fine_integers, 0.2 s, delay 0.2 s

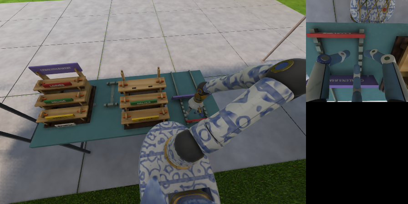R 285 -173 114, -2 1 -100, 49 87 0, 39, tips 0 -28 147, 24 13 147, -24 14 147. Base. Head -7 60. Camera -62 143 847, 53 -6 -85, -12 -99 -1
28499,-17256,11406,-7874,-30201,-81,3925,0,-2779,14705,2381,1340,14709,-2423,1357,14708,0,0,0,-1219,10524

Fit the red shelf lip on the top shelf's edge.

24600,-22981,8233,-7945,-30180,55,3911,0,-2802,14697,2369,1344,14714,-2407,1412,14720,3,8,0,-1222,10521
